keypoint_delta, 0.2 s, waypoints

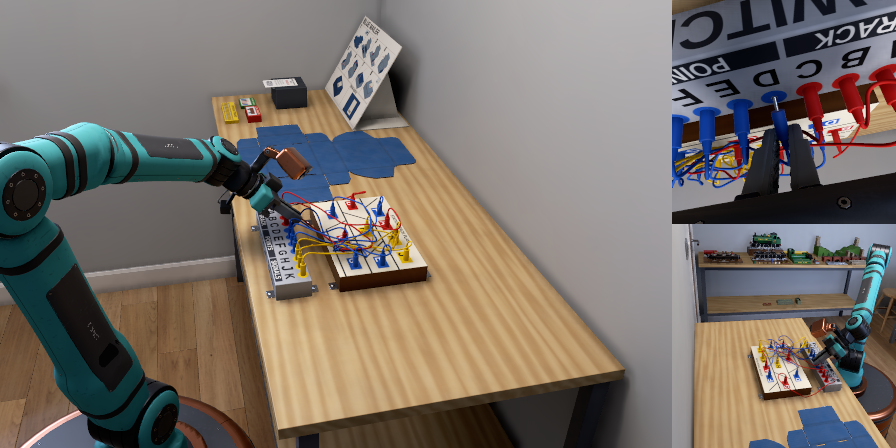R -87 728 1269, 71 68 17, -23 0 97, 11. Camera 1604, 0 51 86, 100 -1 0

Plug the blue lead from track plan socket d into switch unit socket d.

R495503498496501511501501490
